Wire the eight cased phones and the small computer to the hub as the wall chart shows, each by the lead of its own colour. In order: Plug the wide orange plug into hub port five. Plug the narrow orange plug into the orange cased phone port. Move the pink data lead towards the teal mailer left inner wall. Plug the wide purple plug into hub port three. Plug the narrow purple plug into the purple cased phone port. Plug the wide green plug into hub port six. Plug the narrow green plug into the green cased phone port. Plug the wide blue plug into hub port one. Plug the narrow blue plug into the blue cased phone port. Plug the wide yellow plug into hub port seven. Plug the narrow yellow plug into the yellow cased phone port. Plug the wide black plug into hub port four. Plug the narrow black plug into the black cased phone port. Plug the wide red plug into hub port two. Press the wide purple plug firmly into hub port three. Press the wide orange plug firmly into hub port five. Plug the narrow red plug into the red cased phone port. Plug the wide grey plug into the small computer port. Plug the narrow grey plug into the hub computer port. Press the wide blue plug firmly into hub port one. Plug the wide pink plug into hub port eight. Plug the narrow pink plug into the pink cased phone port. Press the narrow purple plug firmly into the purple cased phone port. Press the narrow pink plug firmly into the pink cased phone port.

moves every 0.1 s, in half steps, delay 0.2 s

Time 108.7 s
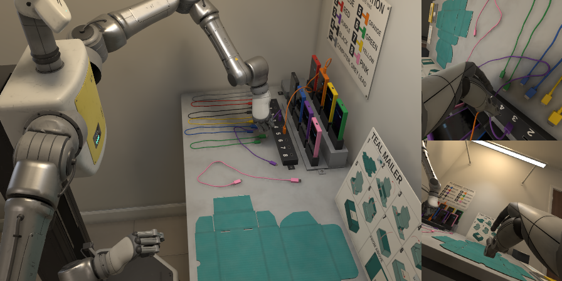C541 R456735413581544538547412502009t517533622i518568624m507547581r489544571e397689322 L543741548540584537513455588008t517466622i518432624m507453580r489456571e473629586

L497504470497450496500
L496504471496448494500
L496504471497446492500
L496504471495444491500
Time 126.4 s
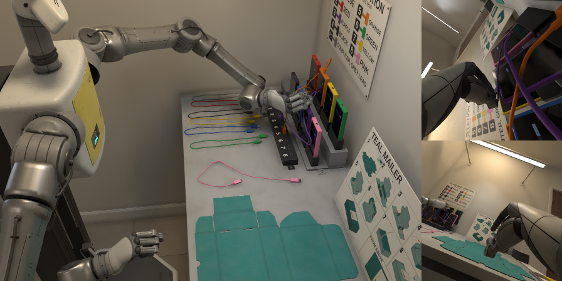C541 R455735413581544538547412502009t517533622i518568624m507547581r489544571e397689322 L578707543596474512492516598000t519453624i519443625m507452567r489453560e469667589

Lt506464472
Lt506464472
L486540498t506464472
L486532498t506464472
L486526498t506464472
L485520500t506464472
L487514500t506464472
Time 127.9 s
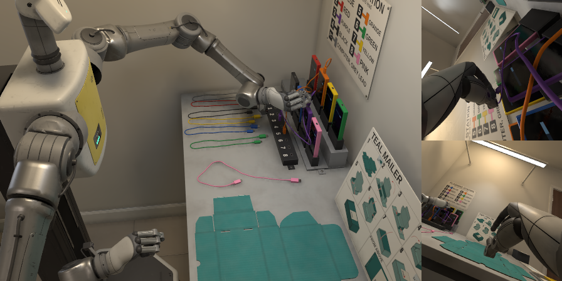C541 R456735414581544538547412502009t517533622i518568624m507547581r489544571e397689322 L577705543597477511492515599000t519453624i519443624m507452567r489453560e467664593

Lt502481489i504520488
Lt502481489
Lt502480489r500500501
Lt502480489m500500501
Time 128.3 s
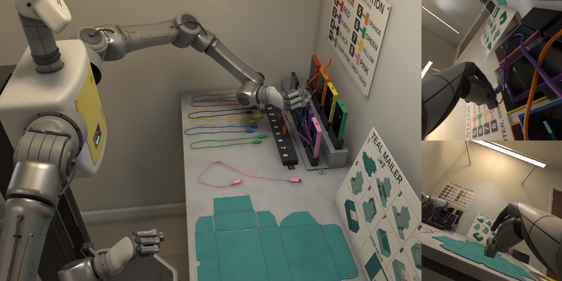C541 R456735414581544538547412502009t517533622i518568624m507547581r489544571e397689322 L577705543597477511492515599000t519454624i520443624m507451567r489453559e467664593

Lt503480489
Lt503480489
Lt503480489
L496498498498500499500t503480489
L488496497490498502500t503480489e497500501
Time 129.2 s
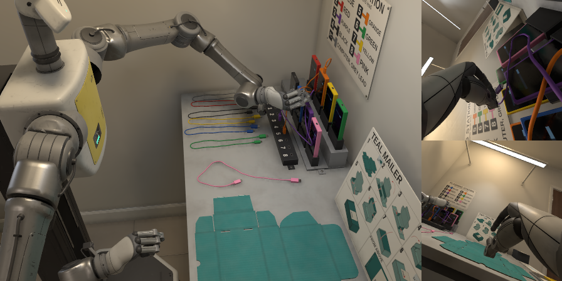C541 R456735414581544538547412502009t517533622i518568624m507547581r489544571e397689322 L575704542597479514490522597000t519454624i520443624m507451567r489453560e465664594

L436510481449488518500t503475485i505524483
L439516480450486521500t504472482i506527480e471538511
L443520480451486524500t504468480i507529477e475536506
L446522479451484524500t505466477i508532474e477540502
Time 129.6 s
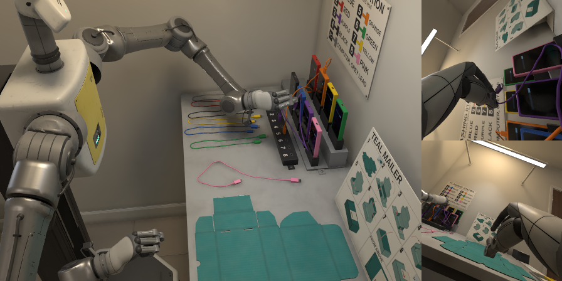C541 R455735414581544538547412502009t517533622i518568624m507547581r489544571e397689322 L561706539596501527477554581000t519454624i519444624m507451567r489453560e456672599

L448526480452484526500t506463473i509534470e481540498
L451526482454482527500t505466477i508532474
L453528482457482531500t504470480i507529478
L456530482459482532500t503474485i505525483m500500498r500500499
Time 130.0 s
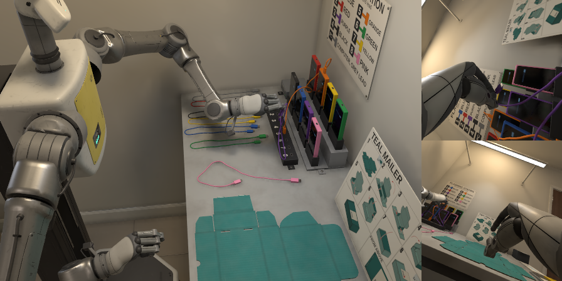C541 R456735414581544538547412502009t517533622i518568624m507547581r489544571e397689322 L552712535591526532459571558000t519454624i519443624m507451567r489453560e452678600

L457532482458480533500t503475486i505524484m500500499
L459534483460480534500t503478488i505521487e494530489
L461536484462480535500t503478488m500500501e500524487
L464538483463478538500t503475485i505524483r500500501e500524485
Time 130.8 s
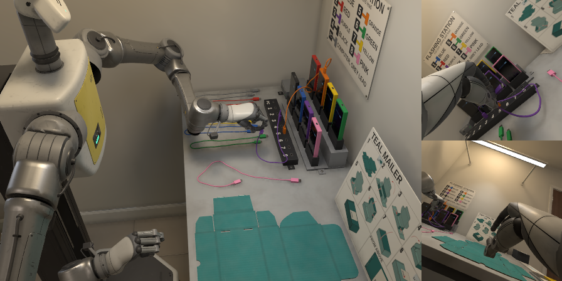C541 R456735413581544538547412502009t517533622i518568624m507547581r489544571e397689322 L532731527550584519415552495000t519454624i520444624m507451567r489453560e448692595

L476548489473474543500t506463473e510520478
L479546493475476539500t506463473e509518480
L483538494480478533500t506463474
L487530499485482526500t506463474i509534471
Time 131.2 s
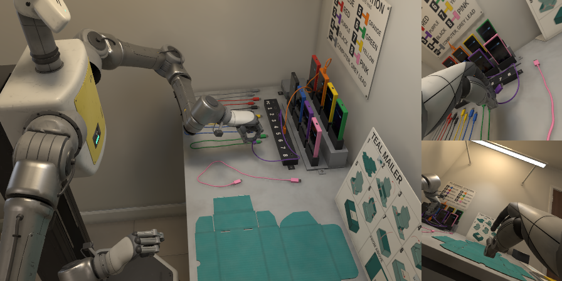C541 R456735413581544538547412502009t517533622i518568624m507547581r489544571e397689322 L526742524520598506407521470000t519454623i520443624m507451567r489453560e449697591

L491520500491488520500t506463474
L495510502495494511500t505465476i508533473
Lt504469480i507529478m500500499r500500499
Lt504474485i506525483m500500498r500499498
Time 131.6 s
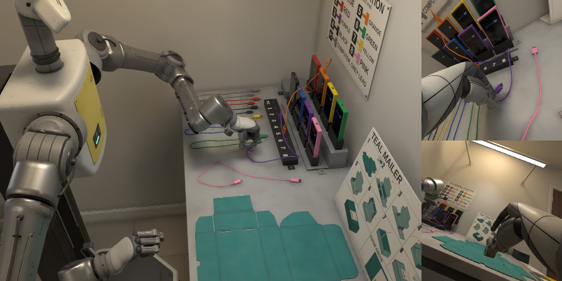C541 R456735413581544538547412502009t517533622i518568624m507547581r489544571e397689322 L523748523502600497409501458000t519453623i519443624m507451567r489453560e450699589

Lt503479489i505521488
L498500499500498500500t502480490i504519489m499500500
L502502501500492500500t502480489i504519488m500500501r500500501
L505506503500482500500t502480489m500500502r500501501
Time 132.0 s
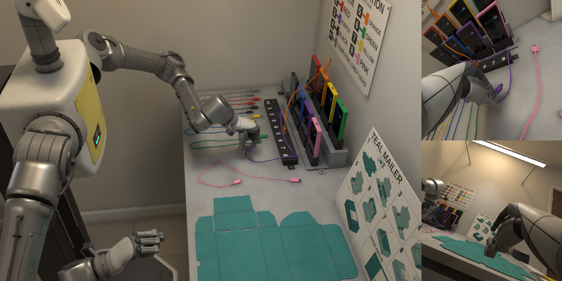C541 R456735413581544538547412502009t517533622i518568624m507547581r489544571e397689322 L523748523501600497409500458000t519454624i519444624m507451565r489452559e450699589

L506508501500470500500t502480489
L506508501500458500500t503480489e518526456
L506506501501450498500t503478488i505521486e522528448
L506504501501446498500t503474485i505524483
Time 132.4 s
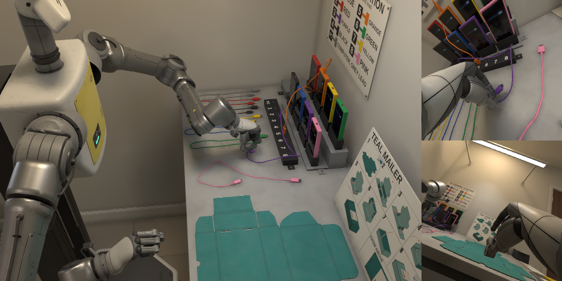C541 R456735413581544538547412502009t517533622i518568624m507547581r489544571e397689322 L524750523501600497418499443000t519454624i520444624m507451567r489453560e453703583

L506506501502446501500t504471482i506526480
L506506501502446501500t505468479i507529477e521522441
L505508498500446500500t505465476i508531473e548474467
L507508499500448500500t506463473i509533470e575424491
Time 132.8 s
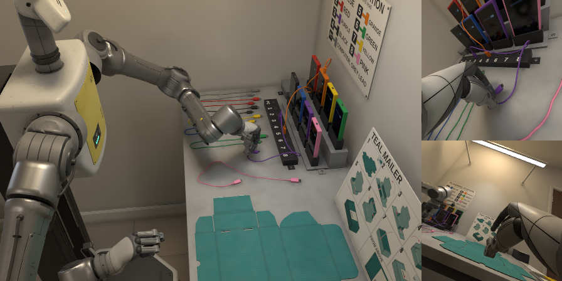C541 R456735413581544538547412502009t517533622i518568624m507547581r489544571e397689322 L526751523503600498445499416000t519454624i520444624m507451567r489453560e456709571

L508506506502452501500t506463473e573416494
L506506507502458501500t506463474e554438488
L503514504500472500500t506463474e529472485
L504520502500486500500t506463474
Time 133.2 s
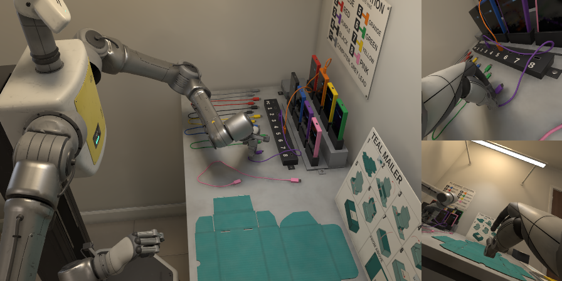C541 R456735413581544538547412502009t517533622i518568624m507547581r489544571e397689322 L528753523504600499479500402000t519454623i520444624m507451567r489453560e470695569

L501516503t505464476i508533473
Lt504469480i507529478m500500499r500499499
Lt504474485i506525483m500500498
Lt503475485i505524484m500500499
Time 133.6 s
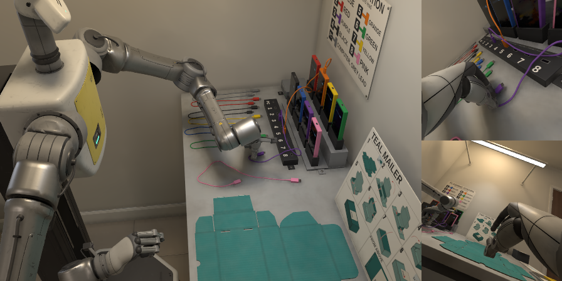C541 R455735413581544538547412502009t517533622i518568624m507547581r489544571e397689322 L529756523504600500488500401000t519454624i519443624m507451567r489453560e471695567

L499498502t504472483i506526481
Lt504472483m500500501r500500501
Lt504472483
Lt504472483m500500501
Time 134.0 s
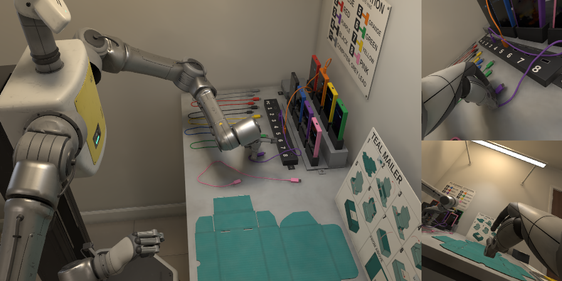C541 R456735413581544538547412502009t517533622i518568624m507547581r489544571e397689322 L529756523504600500488500401000t519454624i520444624m507451566r489453559e471695567

Lt504472483r500501500
Lt503477486i505522485m500500502r500501502
Lt501493494i502507494m500502504r500503506
Lt498509498i499492499m500501507r500502507
L497500501t498512499i498488500m500501507r500501506
Lt498512501i498488502r500501506
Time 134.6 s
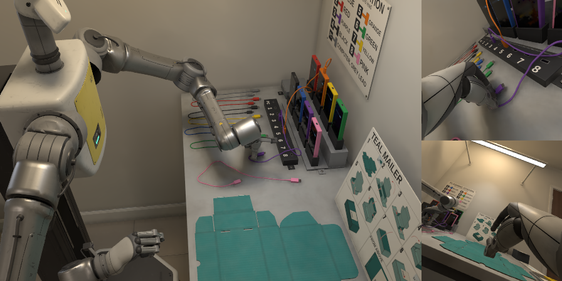C541 R456735413581544538547412502009t517533622i518568624m507547581r489544571e397689322 L529756523504600500488500401000t519455623i520444623m507452569r489455564e471695567

hold
Lm499500502
Lm499500502r500500501
Lm500501504
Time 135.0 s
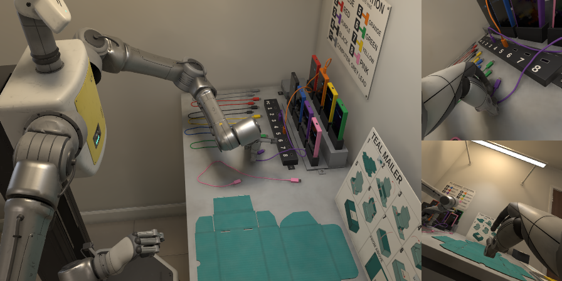C541 R456735413581544538547412502009t517533622i518568624m507547581r489544571e397689322 L529756523504600500488500401008t517467622i518432624m507453575r489456571e471695567

hold
Lm500500502
Lm500499501
hold
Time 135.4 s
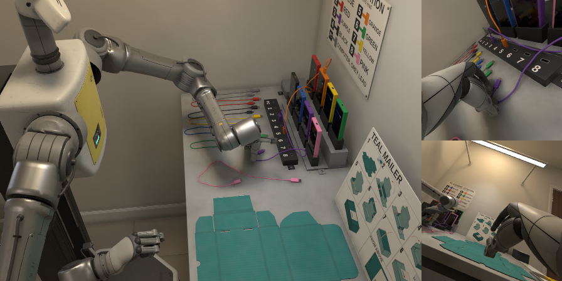C541 R456735413581544538547412502009t517533622i518568624m507547581r489544571e397689322 L529756523504600500488500401008t517467622i518431624m507454579r489456571e471695567

Lm500500501
hold
L498500504
hold
hold
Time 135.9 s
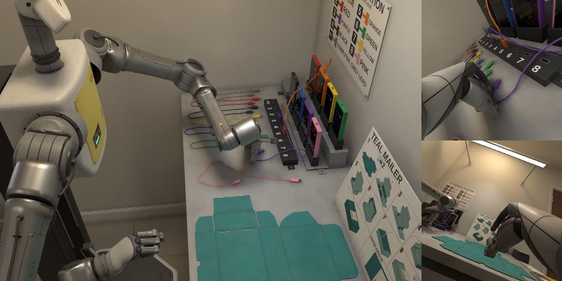C541 R456735413581544538547412502009t517533622i518568624m507547581r489544571e397689322 L529756523504600500488500401009t517467623i518431624m507453580r489456571e471695567

hold
L497488501
L497476501
L497462501e515466511
L497456501e524448515
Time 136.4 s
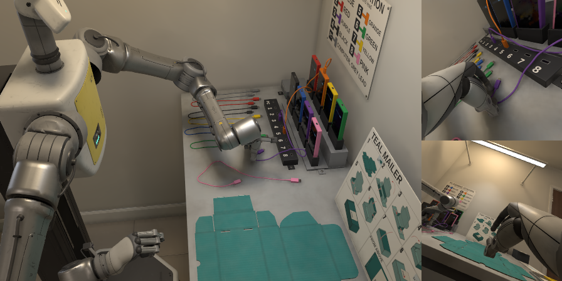C541 R456735413581544538547412502009t517533622i518568624m507547581r489544571e397689322 L529754523504600500488500401009t517467623i518431624m507453580r489456571e471694567

L498468504e517460510
hold
hold
hold
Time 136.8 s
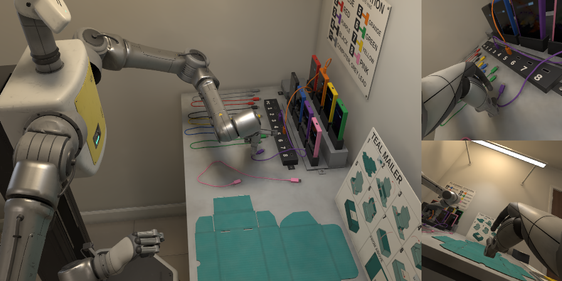C541 R456735413581544538547412502009t517533622i518568624m507547581r489544571e397689322 L529748524504600500488500401009t517467623i518431624m507453580r489456571e474688570

R499482502501500498500 L499500502495512497500t500499500
R499472502502500496500 L501500503490526493500i500501500
R501492503501500498500 L502498505486540491500
R501518503499500502500 L499496506484548488500
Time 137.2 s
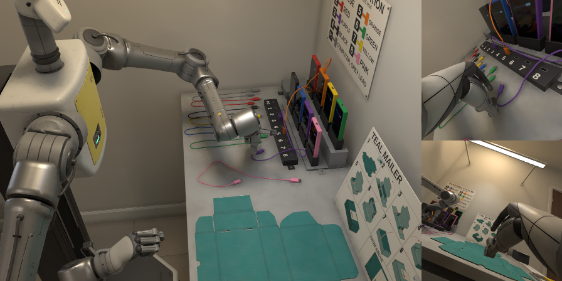C541 R456732413581543539547411501009t517533622i518568624m507547581r489544571e397688321 L529749523506600496479498402008t517467623i518431624m507453580r489456571e472686573

R501518503 L497494505484554486500e463474569
R499506502497500501500 L496494505485558484500
L496492505489560482500
L494490504491560481500e453474562
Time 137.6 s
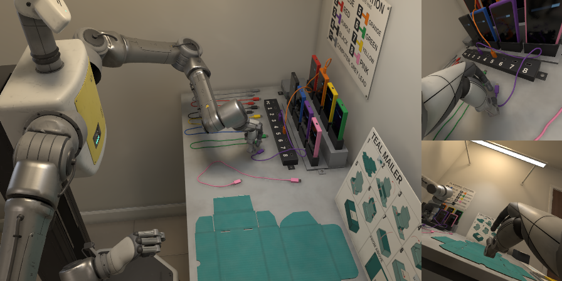C541 R456735414581544538547412502009t517533622i518568624m507547581r489544571e397689322 L529748524510598485449492415008t517466623i518432624m507453580r489456571e467683583

L494490504496560480500e457472555
L496492503499560479500e455476550
L496492503501558478500e456482543
L496492503504558478500e460482539
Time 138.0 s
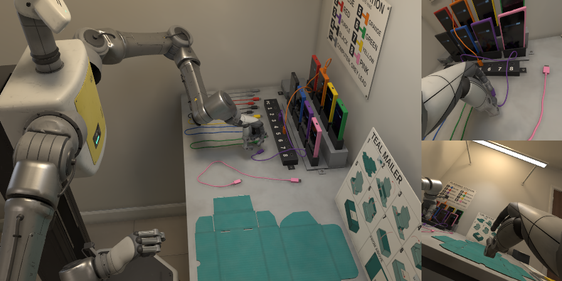C541 R456735414581545538547412502009t517533622i518568624m507547581r489544571e397689322 L529746524514596475414500449008t517466623i518432624m507453580r489456571e456677598

L495492502508558477500
L496492503511556476500
L497492501511556476500
L497494501513556477500
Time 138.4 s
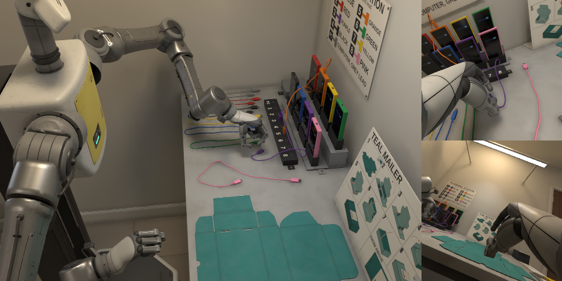C541 R456735414581545538547412502009t517533622i518568624m507547581r489544571e397689322 L529745524519595474402516489008t517466623i518432624m507453580r489456571e449673605

L497494501517556477500e485486513
L497494501520554476500
L497494501522554477500
L497496501521554479500
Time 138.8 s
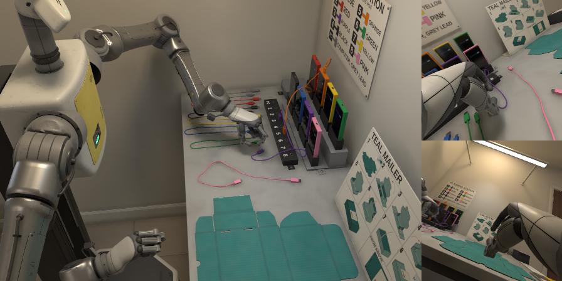C541 R456735414581545538547412503009t517533622i518568624m507547581r489544571e397689322 L528744524524594477408529526008t517466623i518432624m507453580r489456571e445671607

L497500501523554480500
L497502501525552479500
L497502501525552479500
L497502501526552481500
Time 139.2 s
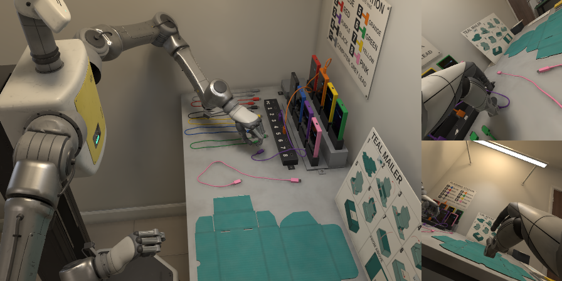C541 R456735414581545538547412502009t517533622i518568624m507547581r489544571e397689322 L528744524532593484434534567008t517466623i518432624m507453580r489456571e444670609

L497504501526552481500
L498502499526552481500
L497504501526552481500
L497504501526554481500
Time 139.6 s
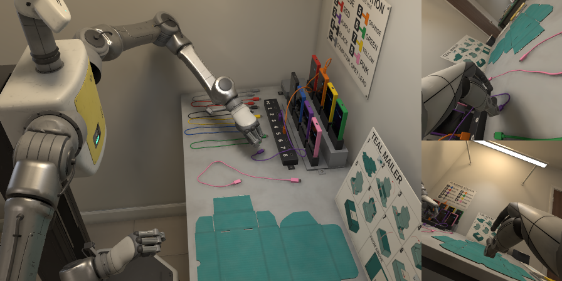C541 R456735414581545538547412502009t517533622i518568624m507547581r489544571e397689322 L528745524540591488470525592008t517466623i518432624m507453580r489456571e446669608

L497504501525554483500e519502487
L497502501525552483500
L497504501525552485500
L497504501525554485500
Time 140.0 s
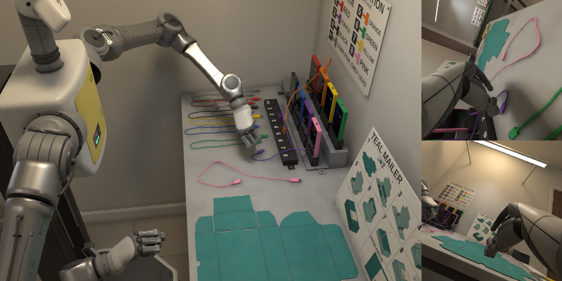C541 R456735414581545538547412502009t517533622i518568624m507547581r489544571e397689322 L528746525548587488510508599008t517466623i518432624m507453580r489456571e450669605

L499504502524554487500
L497504501524554487500
L498502499523556489500
L499502502525556489500
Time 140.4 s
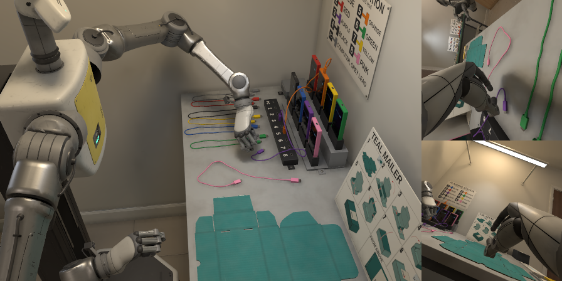C541 R456735414581545538547412502009t517533622i518568624m507547581r489544571e397689322 L528747525551584484544491590008t517466623i518432624m507453580r489456571e454667603

L499502502524556491500
L499500502524556491500
L500502500525556494500
L502500501524554496500
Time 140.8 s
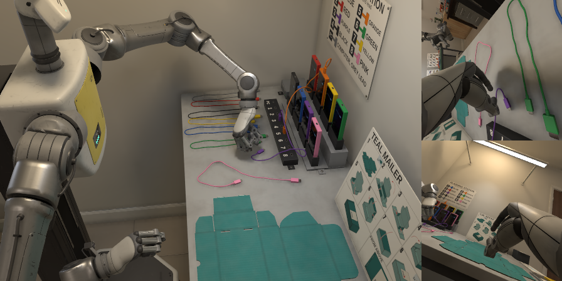C541 R456735414581545538547412502009t517533622i518568624m507547581r489544571e397689322 L528748525550583476577471557008t517466623i518432624m507453580r489456571e464663596

L502500501525554498500
L500500500525556498500
L500502500527556499500
L501502498528556502500
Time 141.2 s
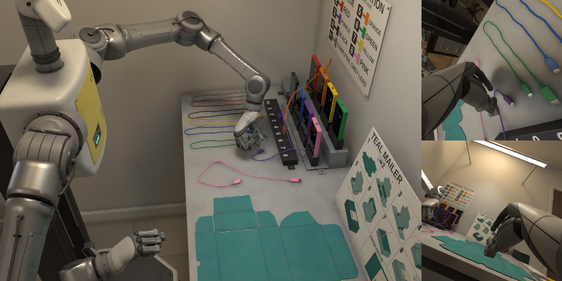C541 R456735414581545538547412502009t517533622i518568624m507547581r489544571e397689322 L528748525542586472590462521008t517466623i518432624m507453580r489456571e470660590

L503500499527556504500
L502502496528554506500e544478434
L502502496528554506500
L502502496530554507500
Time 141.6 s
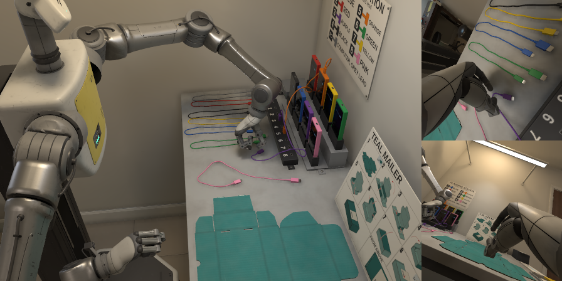C541 R456735414581545538547412502009t517533622i518568624m507547581r489544571e397689322 L529749525530592474590464476008t517466623i518432624m507453580r489456571e479656579

L502502496531552510500
L502504496533550511500
L500504496530546512500
L500502496528542511500
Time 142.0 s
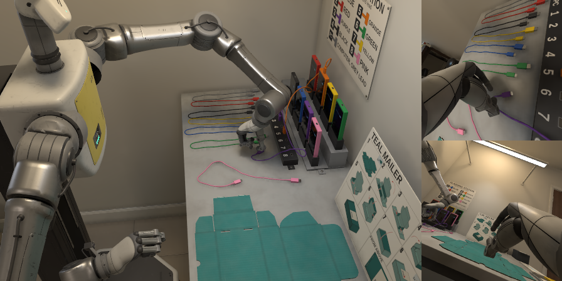C541 R456735413581545538547412502009t517533622i518568624m507547581r489544571e397689322 L529750525513598487572481433008t517466623i518432624m507453580r489456571e488652562

L500502496523532508500
L499502497517524506500
L498500499509512504500
L497498501504504502500
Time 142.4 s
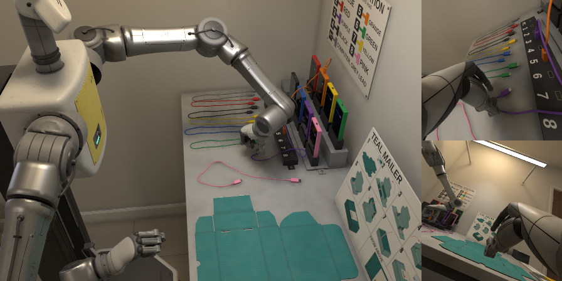C541 R456735413581545538547412502009t517533622i518568624m507547581r489544571e397689322 L529751524505600501553498415008t517466623i518432624m507453580r489456571e492652550

hold
hold
L507510508498498499500
L515522511498494499500
